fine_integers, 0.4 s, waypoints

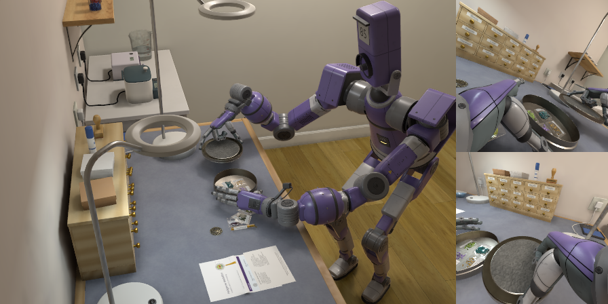R 515 -414 63, 18 39 -90, 92 -39 1, 96, tips 17 -25 118, 20 35 72, 3 136 115, -10 32 69. L 628 -186 26, -43 -81 -40, -81 54 -21, 96, tips 21 19 120, 26 -144 97, 5 -153 102, -15 -132 109. Camera 1547 762 1049, -56 -62 -54, -74 67 0
51475,-41404,6347,-23859,-15766,-5440,9590,1696,-2515,11773,2023,3513,7190,306,13636,11540,-973,3163,6913,62839,-18582,2610,8516,-19075,8308,9600,2142,1865,12007,2641,-14355,9671,472,-15290,10193,-1504,-13236,10936

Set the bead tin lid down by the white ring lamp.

50318,-43525,2196,-25113,-14189,-5685,8065,1532,-1868,12085,2026,3518,7188,492,12155,12322,-1006,3170,6926,62845,-18578,2601,8518,-19075,8308,9600,2155,1762,12052,2637,-14366,9659,473,-15256,10265,-1490,-13288,10947
